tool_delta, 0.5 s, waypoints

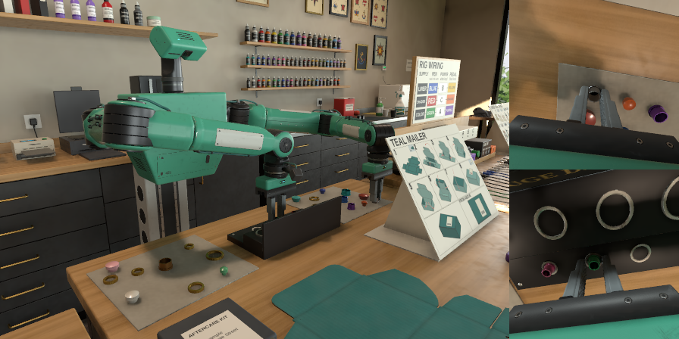R 54 354 891, 0 100 1, -77 0 -64, 24. L 398 368 1086, 0 100 0, -77 0 -64, 18. Base. Camera 1250, 0 24 97, 100 2 0

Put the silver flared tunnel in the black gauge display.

R499538459500501500513 L496527442499500500492 B500500500
